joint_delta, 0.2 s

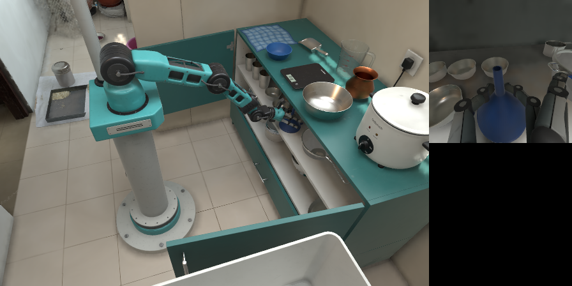R joints 0 105 43 -1 -40 90, 795 0 87, 95 0 -30, 0 -100 0, 14, tips 0 -17 122, 19 83 112, 0 12 123, -19 83 112. Camera 92 -972 1093, 19 65 -73, 96 -29 -1

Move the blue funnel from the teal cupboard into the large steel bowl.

R501483531499485499486t500507498i500497502m500491497r500497502
